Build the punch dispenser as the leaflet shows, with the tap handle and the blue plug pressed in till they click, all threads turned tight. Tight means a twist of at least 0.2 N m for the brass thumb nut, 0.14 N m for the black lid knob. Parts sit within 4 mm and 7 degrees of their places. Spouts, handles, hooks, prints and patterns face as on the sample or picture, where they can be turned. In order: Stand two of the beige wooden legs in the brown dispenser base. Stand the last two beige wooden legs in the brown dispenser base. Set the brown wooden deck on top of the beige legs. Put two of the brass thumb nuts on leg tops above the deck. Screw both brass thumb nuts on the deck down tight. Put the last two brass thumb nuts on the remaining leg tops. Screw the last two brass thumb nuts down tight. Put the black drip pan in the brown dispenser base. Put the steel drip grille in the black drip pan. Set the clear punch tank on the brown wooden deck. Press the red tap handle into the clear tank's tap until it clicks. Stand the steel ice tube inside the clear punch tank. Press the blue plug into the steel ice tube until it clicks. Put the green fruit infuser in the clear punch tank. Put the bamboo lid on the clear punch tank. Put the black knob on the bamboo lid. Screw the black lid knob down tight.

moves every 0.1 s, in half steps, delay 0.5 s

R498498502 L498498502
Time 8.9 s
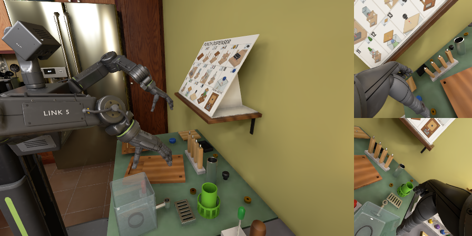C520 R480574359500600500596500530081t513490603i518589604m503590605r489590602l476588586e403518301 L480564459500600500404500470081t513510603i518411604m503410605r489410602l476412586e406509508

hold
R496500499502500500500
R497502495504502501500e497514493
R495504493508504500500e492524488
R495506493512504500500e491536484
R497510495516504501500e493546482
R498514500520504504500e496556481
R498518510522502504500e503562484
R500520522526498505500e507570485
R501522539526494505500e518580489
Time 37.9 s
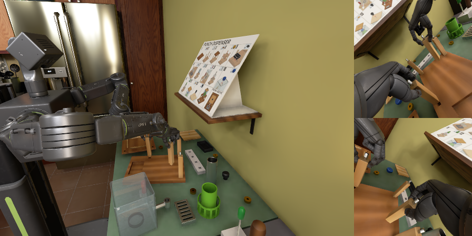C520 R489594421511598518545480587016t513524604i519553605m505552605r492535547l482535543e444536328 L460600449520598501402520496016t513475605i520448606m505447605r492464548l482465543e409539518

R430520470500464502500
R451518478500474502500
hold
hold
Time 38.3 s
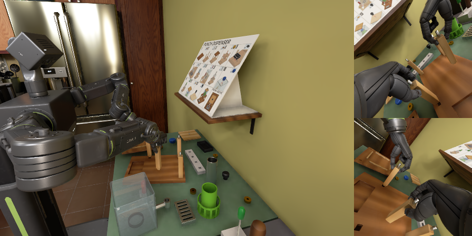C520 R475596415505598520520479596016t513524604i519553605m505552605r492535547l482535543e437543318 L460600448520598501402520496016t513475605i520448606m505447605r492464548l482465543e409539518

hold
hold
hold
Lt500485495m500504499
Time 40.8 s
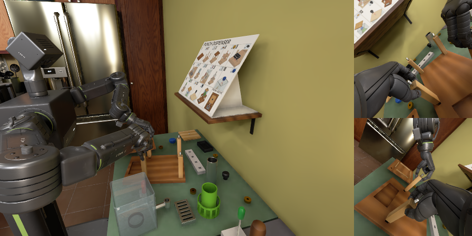C520 R461601409501598518495482598016t512524604i520553605m505552605r491536547l482535543e433548313 L460600449519598501402519493016t512475605i520448606m505446605r492464548l482465543e409537516

hold
hold
Lt503485495
hold
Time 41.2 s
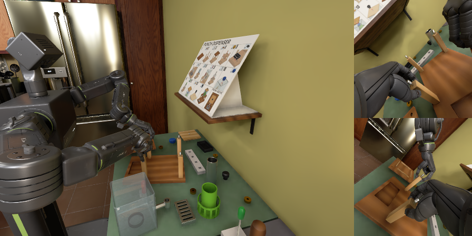C520 R461603410501598518495483598016t512524604i520553605m505552605r491536547l482535543e434548314 L460602449517598502402518491016t512475605i520448606m505446605r492464548l482465543e411535514

hold
R498504502t502524491i499489496m499487494r500500501 L498506502t504474489i498515494m500511495l500500501
R498510502t505538480i497481492m499480489l500500501 L498510502t507460478i497522489m499518490
R498514502t507543473i497478489m498477486 L498514502t508455471i496526487m499521488
R498518502t507542474r500500499l501500500 L500516502
R498520500i499477489l500500499 L500520502i498526487l500500499
R498522500i499476489m499476486 L500522502t507457472
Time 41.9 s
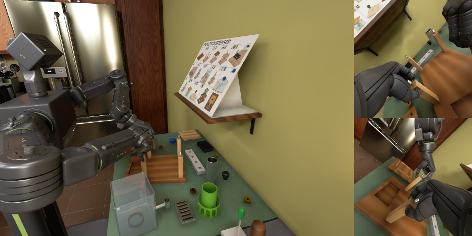C520 R461603410501598517495483598016t512524604i520553605m505552605r491536547l482535543e434548314 L460602449517598502402517491016t513475605i520448606m505446605r492464548l482465543e410534514

R500524500t506540475 L500524502
R500524502 L500526502
R500522502 L500522502
Rt506541474i497477489 L500522502t506457471i496525488m500521488
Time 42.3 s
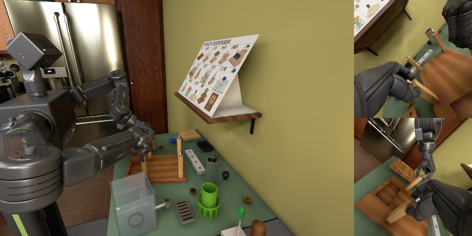C520 R461604410502598518495483598013t513526603i517553605m505552605r491536548l482535543e434549314 L460603449518598502402518491014t514473604i519447606m504447604r492464548l482465544e411535514

R500522502
hold
hold
R500508502t503523490i499488496m500487494 L502508502t502476489i498514495m500512495
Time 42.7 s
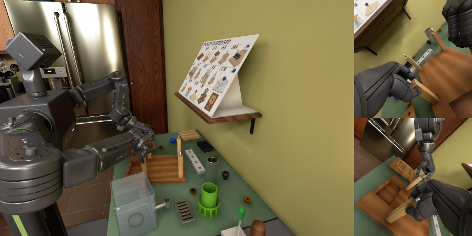C520 R461605409502598518495482598013t513526603i519553605m505552605r491536547l481535543e434549314 L460605449518598502402518491013t514473604i520447606m504447604r492464547l481465543e411536513

R500496502t501500500i500499500m500499500 L502498502t500501500i500501500m500501500
R500496502t500499500i500501500m500501500 L502496502i500499500m500499500
Rt500499500i500502500m500501500 Lt500501500i500498500
Rt500499500i500502500m500502500 Lt500501500i500498500m500498500
Rt500499500i500503500m500502500 Li500497500m500498500
R496496501t500492500i500508500m500510499r500500502l501499503 Lt500509500i499493500m500491500r500500501l500501503
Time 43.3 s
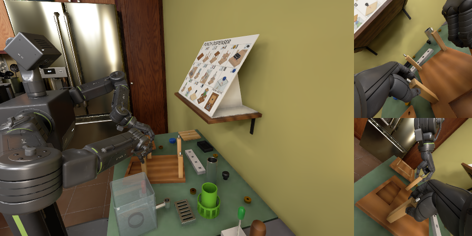C520 R461605409502598518495483598014t513526603i519553605m505552605r491536547l481535543e434549314 L460605449518598502402518491014t514472604i520446606m504446605r492464547l481465543e411537513

Rt500491500i500509500r500499503 Lt500510500i499493499m500490500r500503503
Rt500493501i501506500m500507500r500498506l501499505 Lt499508500m501493500r500502505l501501505
Lm501498500r500501503
Rr500500503 Lm501502500r500500502
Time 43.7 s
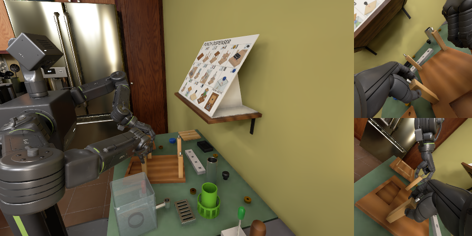C520 R462605410501598517495483598019t513523604i519556605m505554606r491536547l481535543e434549314 L460605449517599502402517491020t513476604i521444606m504444605r492464547l481465543e411536514

Rr500500502l500500501 Lr500500502l500500501
R498486502t500495500i500505500m500505500r500500502l500500501 L498488502t500506500i500494500m500495500l500500501e496480497
R498462502t500490500i500510500m500510500l500500501 L498470502t500510500i500490500m500490500r500500502l500500501e493466493
R513436496496506501500t500491500l500500501 L498448512500504502500r500500502l500500501e476452510
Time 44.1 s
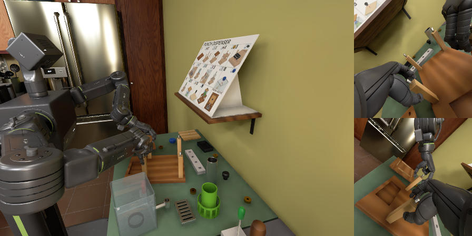C520 R462605410501598517495483598036t513515604i520564605m505563605r491534551l482534547e434549314 L460605449517598502402517491036t513484604i520437605m505435605r492466551l482466547e411536514

R539418489489516502500r500500501 L496430532499512506500e451450535
R565412482483526503500 L497424558500520510500e426454559
R583412479477534504500 L497426581499528514500l501501501e407462574
R586420478477536504500 L499432593501532518500
R573434479481532503500 L498434597499534518500
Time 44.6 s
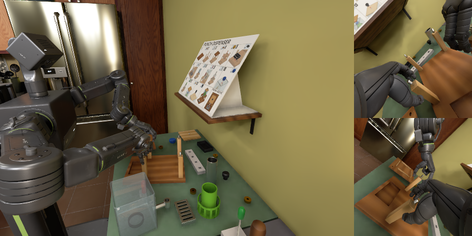C520 R462603410501598517495483598044t513511605i520568605m505568606r491534555l482533549e434549314 L460603449517598502402517491045t513489604i520432605m505432605r492466554l482466549e411534513

R552454485485522501500e512462525 L498440587499532516500
R528474491492512500500e507476516 L497450571500526512500
L497466548500518508500
L499482528
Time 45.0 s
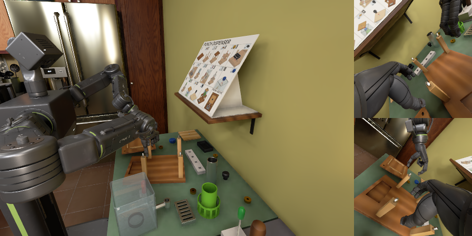C520 R471589407501600509507491599056t513505605i520574605m505573605r491534555l482533549e434542315 L460592457512599501401512500056t513495604i520426605m505426605r492466555l482467549e400526521

hold
hold
hold
hold
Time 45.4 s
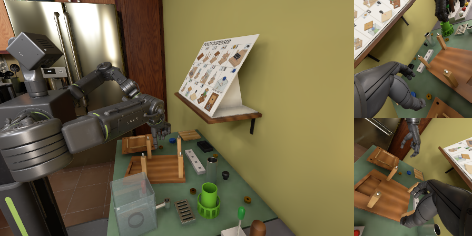C520 R481580404500600500521500598056t513505605i520574605m505573605r491534555l482533549e436536319 L460582471502600499402502518056t512495604i520426605m505426605r492466555l483467550e386524531

B499504500
B496516500
B492530500
B489538500
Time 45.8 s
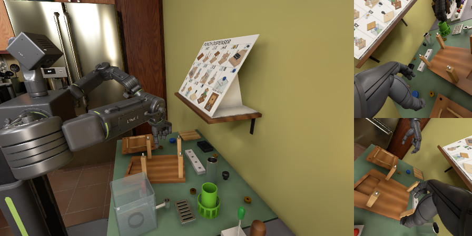C520 R481580403500600500522500598056t513505605i520574605m505573605r491534555l482533549e436536319 L460580475500600500402501522056t512495604i520426605m505426605r492466555l483467550e383524533

L490498510 B490536501
B493525501
B497510500
hold
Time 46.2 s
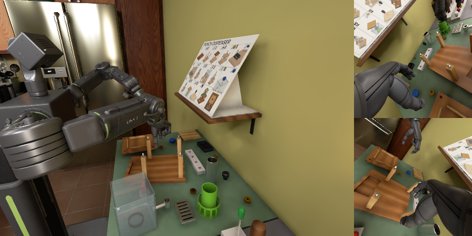C520 R480580406499600500522500598056t513505605i520574605m505573605r491534555l482533549e435536322 L458580477500600500402500522056t513495604i520426605m505426605r492466555l483467550e382524535

hold
hold
hold
hold
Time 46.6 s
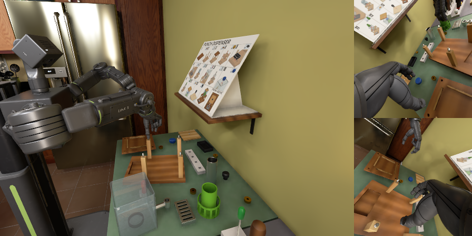C520 R470579421500600499522501598056t513505605i520574605m505573605r491534555l482533549e427536335 L448580493501600499402501522056t513495604i520426605m505426605r492466555l483467550e373524548

hold
hold
hold
hold
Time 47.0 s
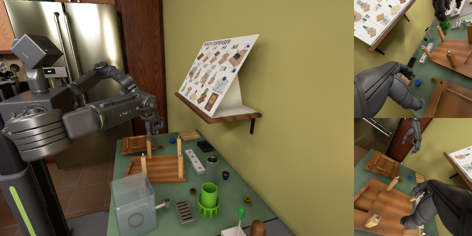C520 R472580418500600500522500598056t513505605i520574605m505573605r491534555l482533549e427536334 L450580489500600500402500522056t513495604i520426605m505426605r492466555l483467550e373524548

hold
R500510520498508500500 L489510506498508498500
R506524544496518501500 L482524509496518497500
R512540574493530503500 L472540517495528495500
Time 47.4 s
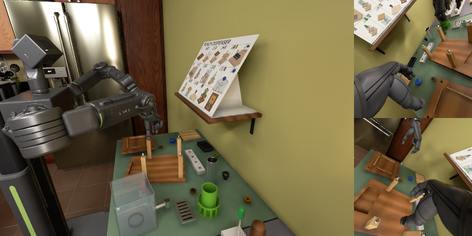C520 R472580419500600500522500598056t513505605i520574605m505573605r491534555l482533549e427536335 L450580490500600500402500522056t513495604i520426605m505426605r492466555l483467550e373524548

R517552595493538505500 L465552522493536493500
R516560607491542504500e554464610 L460558527494542491500
R515562613491544504500 L458560527492546490500
R511562612491546502500 L457562524491546492500
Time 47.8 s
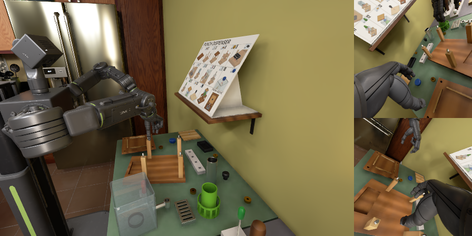C520 R472581420500600499524501597056t513505605i520574605m505573605r491534555l482533549e427536335 L449580490501600499403501524056t513495604i520426605m505426605r492466555l483467550e373524548

R505564611491546502500 L457562524491546492500
R494564607493548505500 L459562525492546490500
R484562605493548505500e522494641 L459562525492546490500
R473562601493548505500e514502639 L459562523492546490500
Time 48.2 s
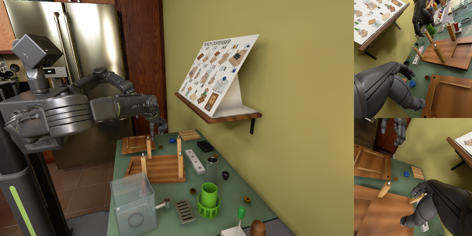C520 R475590435496600495544507590056t513505605i520574605m505573605r491534555l482533549e435532347 L444589494504600495410506544056t513495604i520426605m505426605r492466555l483467550e367532554

R463560599493546505500e506510638 L459562523494546491500
R451562595495546507500e503530625 L459562523494546491500
R444560593495546507500e504556609 L459562523494546491500
R436560590495546507500e506586599 L459562523492546490500
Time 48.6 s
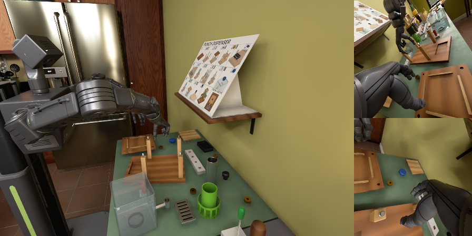C520 R476600453490599491565513575056t513505605i520574605m505573605r491534555l482533549e442528370 L437600498507599489425513565056t513495604i520426605m505426605r492466555l483467550e358543559

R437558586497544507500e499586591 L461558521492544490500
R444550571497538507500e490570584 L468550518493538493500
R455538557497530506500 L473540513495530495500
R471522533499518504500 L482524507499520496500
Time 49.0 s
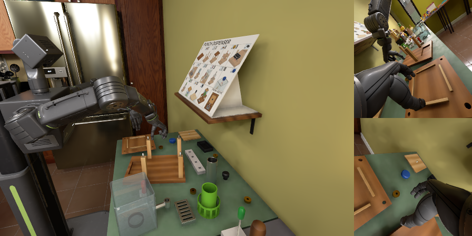C520 R469611470483598490582519554056t513505605i520574605m505573605r491534555l482533549e444529392 L430610502508598482446519582056t513495604i520426605m505426605r492466555l483467550e353551561

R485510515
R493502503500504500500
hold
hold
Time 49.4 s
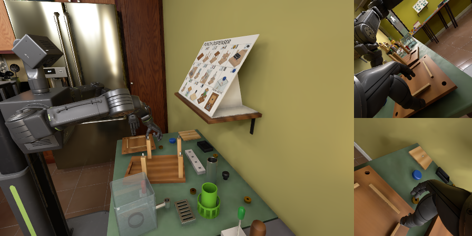C520 R460620484477597492591525532056t513505605i520574605m505573605r491534555l482533549e444541408 L425620506508597476468525591056t513495604i520426605m505426605r492466555l483467550e351558562

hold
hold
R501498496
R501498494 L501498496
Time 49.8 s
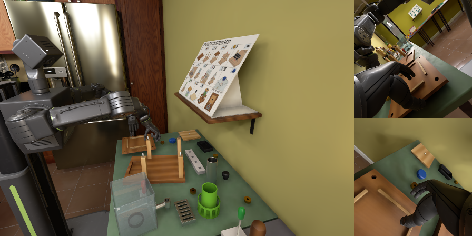C520 R457622487475597493593526526056t513505605i520574605m505573605r491534555l482533549e442545413 L423622506508597475474526593056t513495604i520426605m505426605r492466555l483467550e351560562

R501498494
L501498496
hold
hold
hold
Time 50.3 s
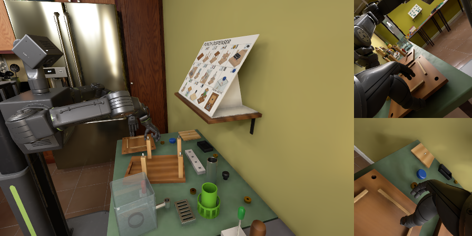C520 R457622488475597492593526526056t513505605i520574605m505573605r491534555l482533549e442545414 L423622507507597475474526593056t513495604i520426605m505426605r492466555l483467550e351560562

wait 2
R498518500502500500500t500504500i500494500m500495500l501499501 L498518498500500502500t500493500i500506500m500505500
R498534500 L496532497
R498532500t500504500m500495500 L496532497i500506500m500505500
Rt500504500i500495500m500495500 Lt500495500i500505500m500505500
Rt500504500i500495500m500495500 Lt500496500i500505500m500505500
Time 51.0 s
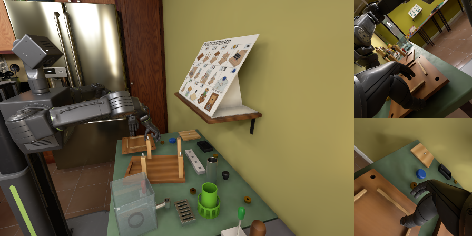C520 R457622487475597492593526526056t513505605i520574605m505573605r491534555l482533549e442545413 L423622506508597475474526593056t513495604i520426605m505426605r492466555l483467550e351560562

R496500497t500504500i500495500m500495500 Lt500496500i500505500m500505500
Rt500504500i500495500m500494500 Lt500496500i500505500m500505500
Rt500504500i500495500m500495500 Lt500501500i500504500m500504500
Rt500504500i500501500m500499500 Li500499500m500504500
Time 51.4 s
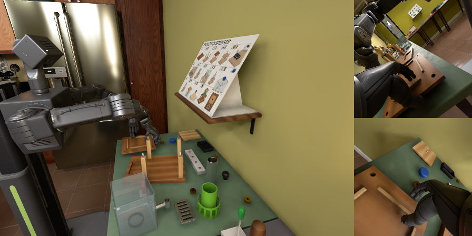C520 R457627487475597493593526526047t513509605i520568605m505568606r491534556l482533550e443547414 L423627506506597475474526593044t513489604i520432605m505431605r492466555l483467550e352561561

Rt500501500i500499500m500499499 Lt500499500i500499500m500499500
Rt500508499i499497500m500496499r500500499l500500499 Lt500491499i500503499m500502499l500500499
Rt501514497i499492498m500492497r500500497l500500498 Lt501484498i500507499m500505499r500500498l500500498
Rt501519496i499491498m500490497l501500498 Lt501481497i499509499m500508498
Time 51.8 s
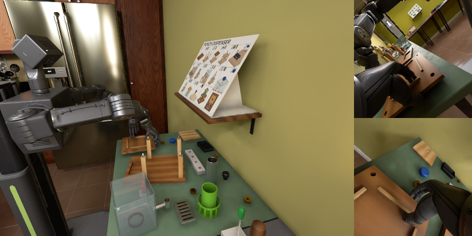C520 R457627487475597493593526526037t513513605i520563605m505563606r491534556l482533550e443548414 L423627506507597475474526593036t513486604i520438605m505437605r492466555l483467550e352561561

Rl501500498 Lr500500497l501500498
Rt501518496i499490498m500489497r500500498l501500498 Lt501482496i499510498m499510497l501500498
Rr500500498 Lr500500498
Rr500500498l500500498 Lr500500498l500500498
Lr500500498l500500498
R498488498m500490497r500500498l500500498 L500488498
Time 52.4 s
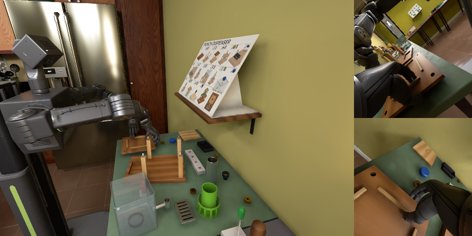C520 R457627487475597493593526526033t513516605i520561605m505561605r491534553l482533548e443548414 L423627506507597475474526593033t513484604i520439605m506438605r492466553l482467548e352561561

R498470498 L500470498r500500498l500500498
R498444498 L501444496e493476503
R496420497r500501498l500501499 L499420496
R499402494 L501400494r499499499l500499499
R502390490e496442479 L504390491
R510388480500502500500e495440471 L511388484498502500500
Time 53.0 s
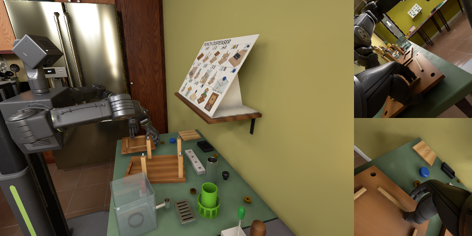C520 R457627487475597493593526526033t513515605i520561605m505561605r492533551l482533546e443548414 L423627506506597475474526593032t513484604i520439605m505439605r492467550l483467545e352561561

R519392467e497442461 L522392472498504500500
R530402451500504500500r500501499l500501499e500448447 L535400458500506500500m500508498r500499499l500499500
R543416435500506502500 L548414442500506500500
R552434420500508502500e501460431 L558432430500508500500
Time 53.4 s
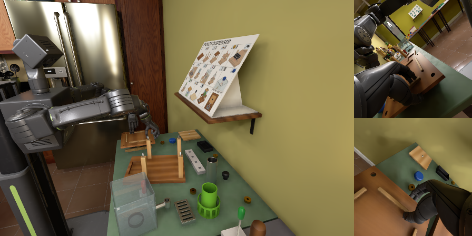C520 R457616487475597493593526526032t513516605i520561605m505561605r492534549l482533544e443541412 L423616506507597475474526593032t513484604i520440605m505439605r492466549l482467544e350557562

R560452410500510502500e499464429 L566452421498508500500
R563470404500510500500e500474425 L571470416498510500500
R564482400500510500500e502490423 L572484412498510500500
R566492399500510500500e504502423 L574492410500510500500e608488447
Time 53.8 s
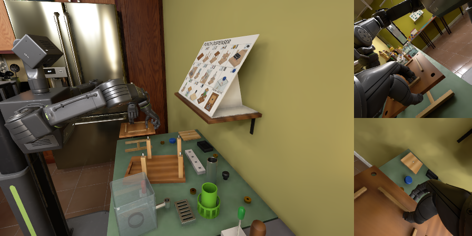C520 R460598483476597494594525525032t513516605i520561605m505561605r492534548l482534544e442531405 L427598503506597475475526593032t513484604i520440605m505439605r491466548l482466543e352552562

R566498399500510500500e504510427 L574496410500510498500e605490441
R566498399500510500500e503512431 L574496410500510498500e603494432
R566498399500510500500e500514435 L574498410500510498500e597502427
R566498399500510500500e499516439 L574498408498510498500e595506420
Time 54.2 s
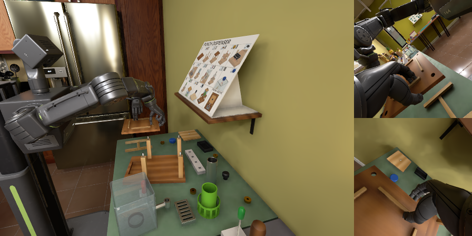C520 R470589469475597495595526520033t513516605i520561605m505561605r492535547l482535543e442525393 L437589491505597475480526594032t513484604i520440605m505439605r491465548l482465543e367548557

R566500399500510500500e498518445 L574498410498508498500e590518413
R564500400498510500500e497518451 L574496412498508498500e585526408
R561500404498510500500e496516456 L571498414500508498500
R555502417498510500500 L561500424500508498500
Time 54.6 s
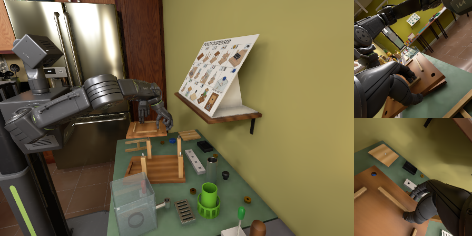C520 R481588453475597497596526515033t513516605i520561605m505561605r492535547l482535543e443526380 L450588476503597474486526596032t513484604i520440605m505439605r491465548l482465543e385546548

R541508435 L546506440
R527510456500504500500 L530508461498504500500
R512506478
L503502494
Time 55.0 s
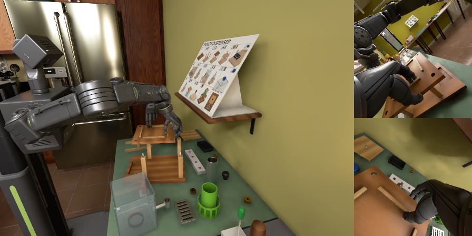C520 R492589436474597499596526509032t513516605i520561605m505561605r492535547l482535543e442528369 L463588461501597474492526596032t513484604i520440605m505439605r491465548l482465543e400548534

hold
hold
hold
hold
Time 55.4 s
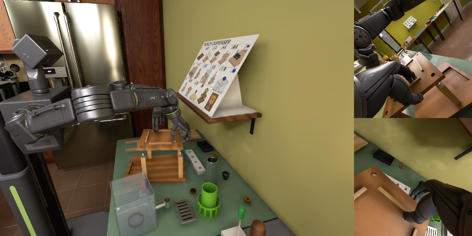C520 R501590424474597500596526505032t513516605i520561605m505561605r492535547l482535543e441530364 L472589450500597475495525597032t513484604i520440605m506439605r491465548l482465543e409550521

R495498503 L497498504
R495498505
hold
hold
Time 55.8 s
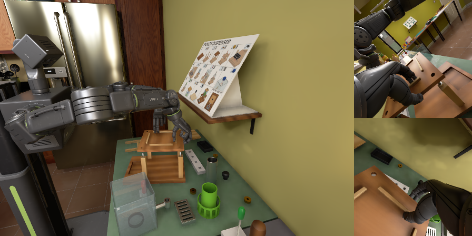C520 R501590423474597500597526504032t513516605i520561605m505561605r492535547l482535543e441531363 L473590449500597474496526596032t513484604i520440605m505439605r491465548l482465543e410551519

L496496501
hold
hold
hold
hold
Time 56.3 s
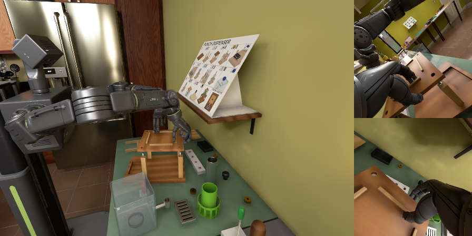C520 R501590423474597500597526504032t513516605i520561605m505561605r492535547l482535543e442531363 L473590449500597474496526596032t513484604i520440605m505439605r491465548l482465543e410551519

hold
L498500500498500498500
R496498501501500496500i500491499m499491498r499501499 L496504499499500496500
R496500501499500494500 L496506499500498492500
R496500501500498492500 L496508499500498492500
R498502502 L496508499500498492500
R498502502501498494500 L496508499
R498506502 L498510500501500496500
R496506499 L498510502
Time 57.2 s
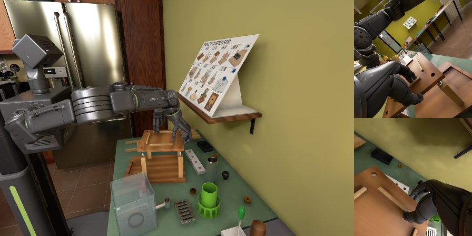C520 R501590423475597500597525504033t513516605i520561605m505561605r492535547l482535543e442531363 L473590449501596474496526596032t513484604i520440605m505439605r491465548l482465543e409551520

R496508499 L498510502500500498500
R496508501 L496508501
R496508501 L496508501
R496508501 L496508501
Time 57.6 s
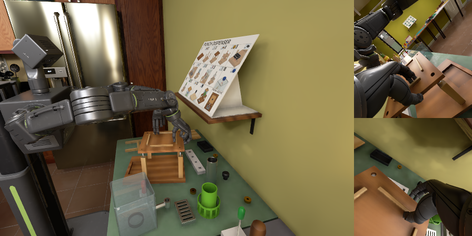C520 R501591423479598499598521505033t513516604i520561606m504561606r491536547l482535543e441531362 L473591449505596474496526596032t513484604i520440605m505439605r491465548l482465543e409552521

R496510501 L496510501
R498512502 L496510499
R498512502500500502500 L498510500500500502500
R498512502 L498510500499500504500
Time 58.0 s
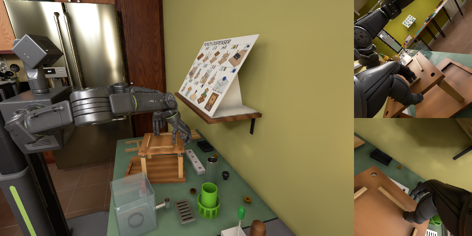C520 R501593423480598500598520505033t513516604i520561606m504561606r491536547l482535543e441531362 L473593449506596474497526597032t513484604i520440605m505439605r491465548l482465543e409553522

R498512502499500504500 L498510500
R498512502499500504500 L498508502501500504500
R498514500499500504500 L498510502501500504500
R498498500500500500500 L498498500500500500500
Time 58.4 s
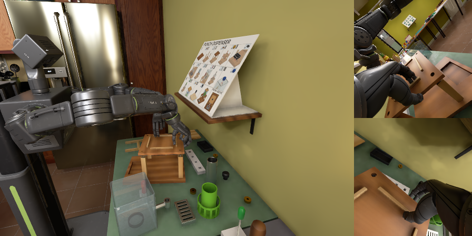C520 R501594423479598500598521505032t513516604i520561606m504561606r491536547l482535543e442532362 L473595449506596474496526596032t513484605i520440605m505440605r491465548l482465543e408554522

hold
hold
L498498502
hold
